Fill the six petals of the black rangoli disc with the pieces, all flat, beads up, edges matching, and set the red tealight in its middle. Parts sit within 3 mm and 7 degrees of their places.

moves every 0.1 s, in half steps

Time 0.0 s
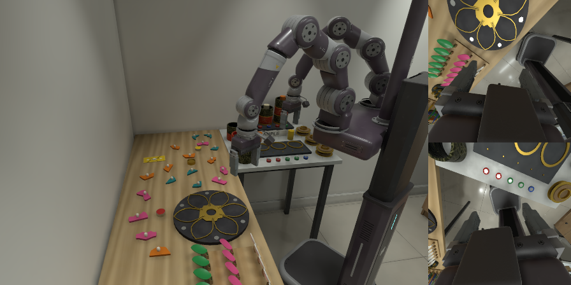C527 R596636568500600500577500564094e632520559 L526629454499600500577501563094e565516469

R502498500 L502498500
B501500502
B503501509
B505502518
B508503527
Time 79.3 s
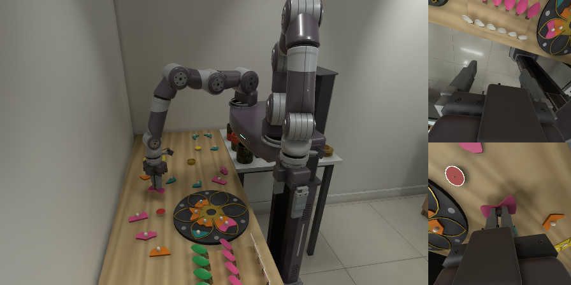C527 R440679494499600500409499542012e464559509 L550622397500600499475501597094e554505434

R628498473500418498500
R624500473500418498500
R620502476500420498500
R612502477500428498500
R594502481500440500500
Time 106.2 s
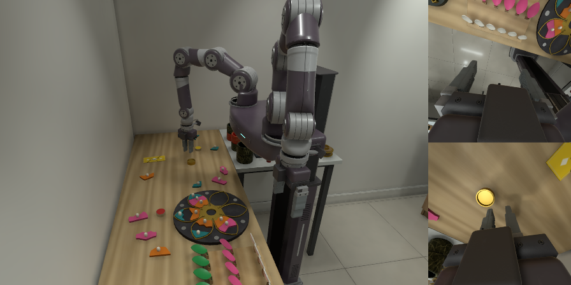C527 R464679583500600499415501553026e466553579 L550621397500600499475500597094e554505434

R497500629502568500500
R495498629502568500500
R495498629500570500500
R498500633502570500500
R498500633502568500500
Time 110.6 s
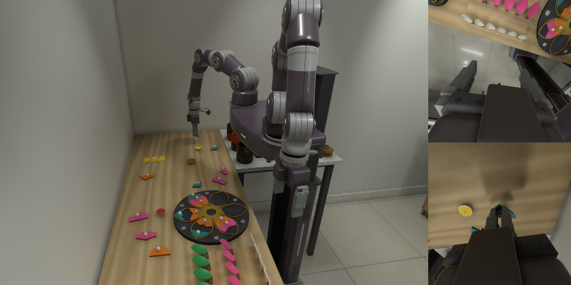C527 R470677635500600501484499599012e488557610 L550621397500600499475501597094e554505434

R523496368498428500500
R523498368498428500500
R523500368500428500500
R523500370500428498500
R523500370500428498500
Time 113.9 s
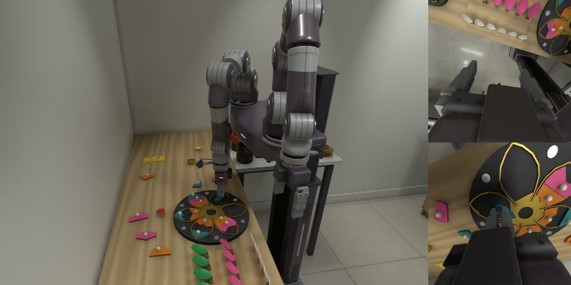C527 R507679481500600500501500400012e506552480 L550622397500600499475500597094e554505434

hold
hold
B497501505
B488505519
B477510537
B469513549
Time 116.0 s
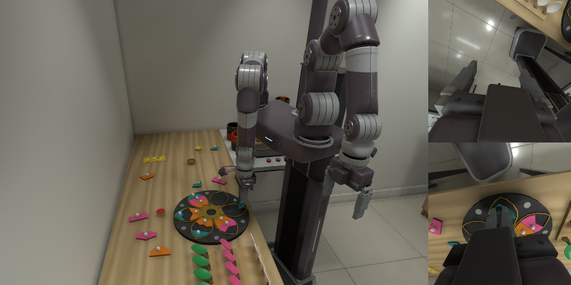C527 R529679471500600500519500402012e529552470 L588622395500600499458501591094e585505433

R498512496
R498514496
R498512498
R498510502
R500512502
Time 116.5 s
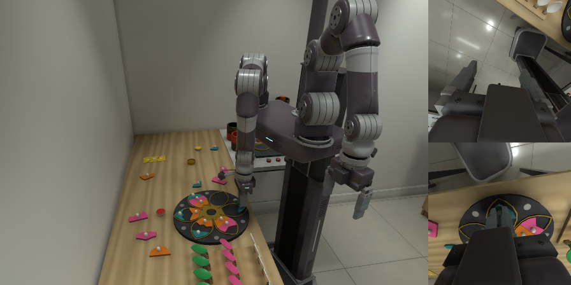C527 R529682470500600500519500402012e528556469 L588622395500600499458501591094e585505433

R500514502
R500514502
R500512502
R502508502
R506506503
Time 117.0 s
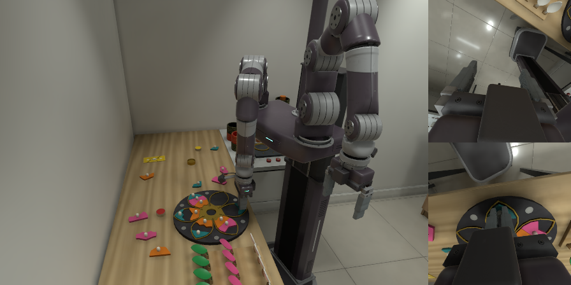C527 R529686470500600500519500402012e529560468 L588622395500600499458501591094e585505433

R504504504
R502504502
hold
R500502502
hold
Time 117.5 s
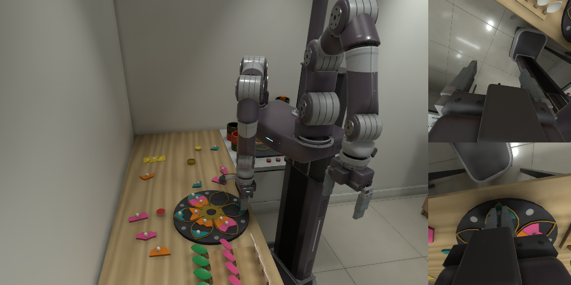C527 R530687470500600500519500402012e529560468 L588622395500600499458501591094e585505433

hold
R500500502
R500500502500502500510
R500498502500502500507
hold
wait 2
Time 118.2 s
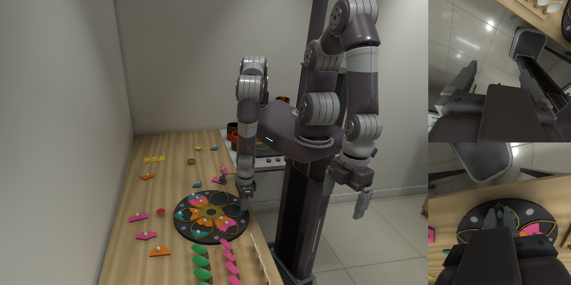C527 R530687470500600500518500402019e529560468 L588622395500600499458501591094e585505433

R500488502
R498474504
R490468519500506500500
R478470539500516500507
R463480565500526500500
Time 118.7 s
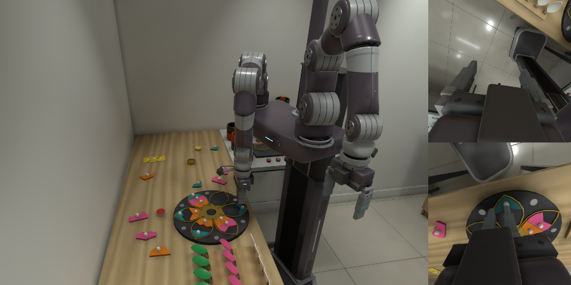C527 R527681474500600500513500401020e526555470 L588622395500600499458500591094e585505433

R450490588500534500500
R444496605500540500500
R440498610500544500500
R439498612500544502500
R439498614502544502500
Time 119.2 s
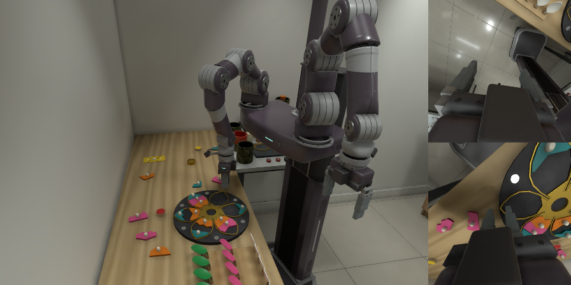C527 R511680503501600499473499404026e500556485 L588622395500600500458500591094e585505433

R445500615502544502500
R451500615502542502500
R459500618502542502500
R466500623502544502500
R478500625502544502500
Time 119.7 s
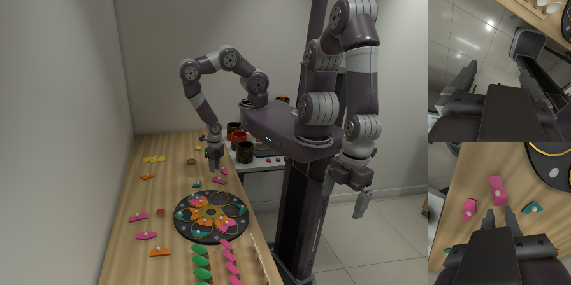C527 R499680534500600499437499422026e475558527 L588622395500600500458500591094e585505432

R489500626502544500500
R499500627502544500500
R503500627502544500500
R505500624502542502500
R505500624504542500500
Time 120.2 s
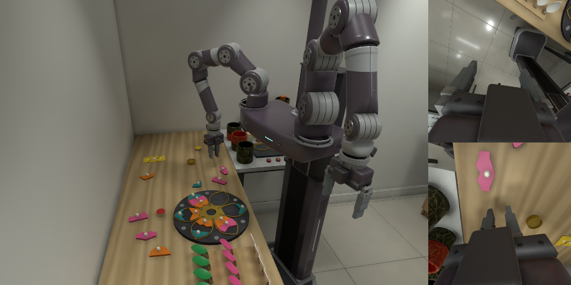C527 R499680568500600498412499453026e483556575 L588621396500600499458500591094e585505432

R505500626504544500500
R505500626502544500500
R504498620502542500500
R503498610502538498500
R503500592502532498500
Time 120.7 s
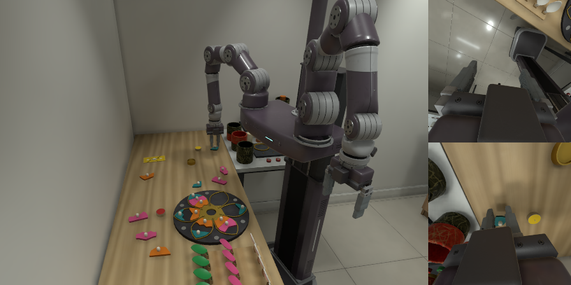C527 R501680599500600499401500489026e500553597 L588621396500600499458501591094e585505432

R500500570502524500500
R497498547502514500500
R499498528502508500500
R500498514
hold
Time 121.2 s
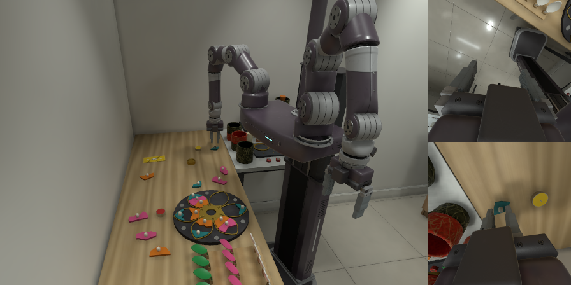C527 R501680609500600500400500499026e505553602 L588621396500600499458501591094e585505433

hold
R500498498500500500500
R500500500
R499508508
R500518514e498520516 Le500500502
R500528516e498530520
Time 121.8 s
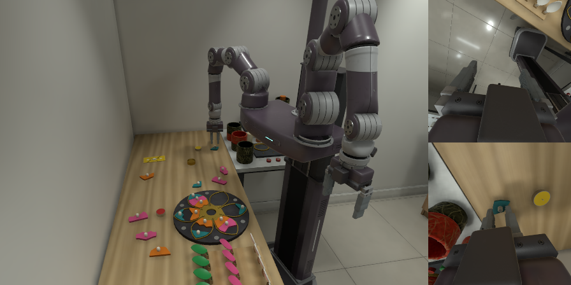C527 R501683611500600499400500499026e505556603 L588621396500600499458501591094e585506433

R500536516e498536518
R499536510e499536512
R500528502e500530504 Le500502502
R502518498e500520502
R502508498502500502482e502510498 Le500500498
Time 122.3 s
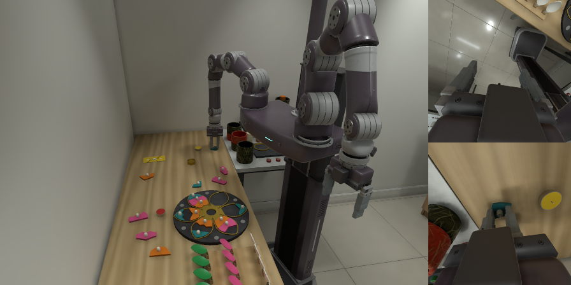C527 R501690613500600499400500499026e505564606 L588621396500600499458501591094e585506433

hold
R500500500500500500500
hold
R500498498500500500496
R500486498
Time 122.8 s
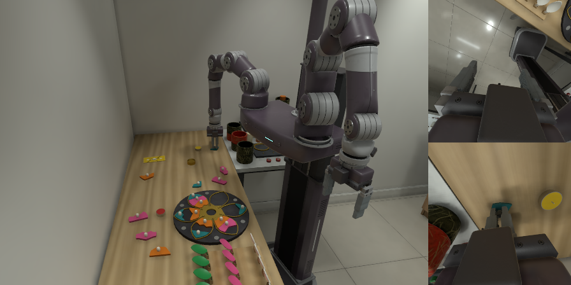C527 R501690613500600500400500499012e505564606 L588621396500600499458501591094e585506433

R500472496
R500456484
R498448466e499450472 Le500500498
R496456434500498500500e490458451 Le500500496
R495472402e471472445
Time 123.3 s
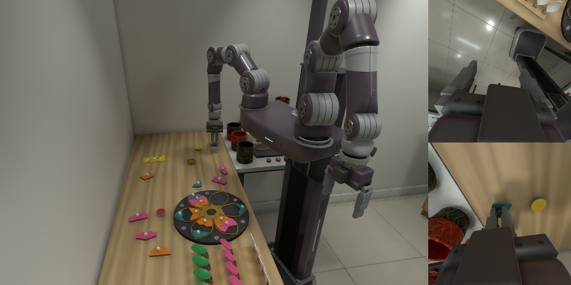C527 R500681605500600500400500498012e504554600 L588621396500600499458501591094e585506433

R494486382500496500500e455486439
R493496374
R493500370498498500500
R493500370498496500500
R493500370
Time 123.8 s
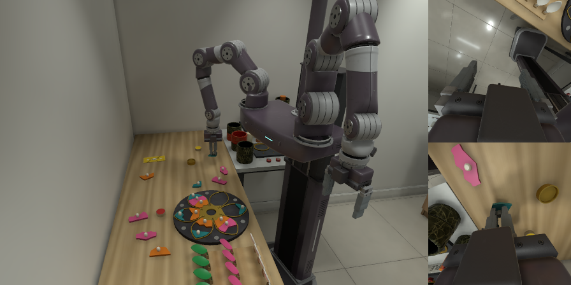C527 R498679569500600501400500495012e488553578 L588621396500600499458501591094e585505432

R495500372498498500500
R497500371498496500500
R499500369
R503500371
R509500372496496500500
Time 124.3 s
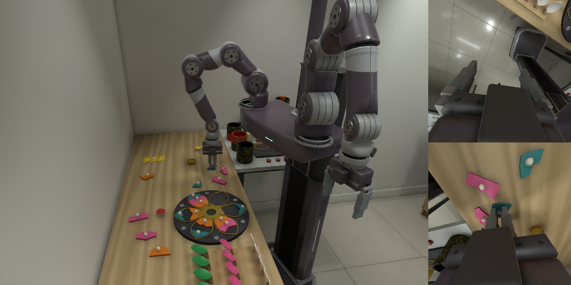C527 R498679535500600502400500493012e478555536 L588622396500600499458501591094e585505432

R513500374
R517500373496496500500
R523500374
R526500376498498498500
R528500376498496498500
